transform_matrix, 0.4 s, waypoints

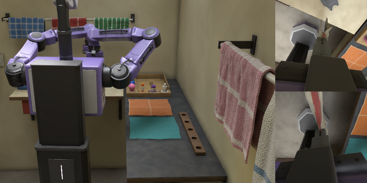R 375 -80 219, 1 0 -100, 28 -96 0, 2. L 553 -28 217, 0 0 -100, 28 -96 0, 2. Base. Camera -1360 -357 735, 94 2 -34, 2 -100 1
right matrix: 0.961 0.278 0.005 0.375 0.278 -0.961 0.000 -0.080 0.005 0.002 -1.000 0.219; gripper: 0.002
left matrix: 0.959 0.284 0.000 0.553 0.284 -0.959 0.001 -0.028 0.001 -0.001 -1.000 0.217; gripper: 0.002
base: 0.000 0.000 0.000

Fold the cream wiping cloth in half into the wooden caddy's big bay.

right matrix: 0.962 0.275 0.005 0.375 0.275 -0.962 -0.001 -0.081 0.004 0.002 -1.000 0.219
left matrix: 0.960 0.281 0.001 0.554 0.281 -0.960 0.000 -0.029 0.000 0.000 -1.000 0.217
base: 0.000 0.000 0.093
